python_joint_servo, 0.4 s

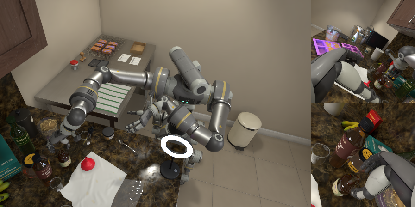R joints -27 122 49 75 75 -73 73, 720 -519 137, 1 0 -100, 54 -84 0, 48, tips 13 9 104, 18 70 105, 3 70 105, -11 70 102, -24 72 92. L joints 113 0 -77 117 18 -85 153, 540 -255 240, 26 -92 -30, -97 -26 -3, 81, tips 13 11 103, 18 -89 104, 3 -89 106, -11 -90 102, -24 -88 86. Torso joints 157. Camera 1154 -46 969, -72 -11 -68, -23 97 10
right.servo_j([-0.469, 2.126, 0.853, 1.305, 1.309, -1.278, 1.272])
right.gripper.move(0.048)
right.move_thumb(0.013, 0.009, 0.104)
right.move_index(0.018, 0.070, 0.105)
right.move_middle(0.003, 0.070, 0.105)
right.move_ring(-0.011, 0.070, 0.102)
right.move_little(-0.024, 0.072, 0.092)
left.servo_j([1.977, -0.008, -1.343, 2.046, 0.313, -1.480, 2.675])
left.gripper.move(0.081)
left.move_thumb(0.013, 0.011, 0.103)
left.move_index(0.018, -0.089, 0.104)
left.move_middle(0.003, -0.089, 0.106)
left.move_ring(-0.011, -0.090, 0.102)
left.move_little(-0.024, -0.088, 0.086)
torso.move(0.157)

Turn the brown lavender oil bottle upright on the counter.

right.servo_j([-0.329, 2.095, 0.857, 1.402, 1.317, -1.410, 1.263])
right.gripper.move(0.050)
right.move_thumb(0.013, 0.008, 0.104)
right.move_ring(-0.011, 0.071, 0.102)
right.move_little(-0.023, 0.072, 0.092)
left.move_thumb(0.013, 0.010, 0.103)
left.move_index(0.018, -0.089, 0.105)
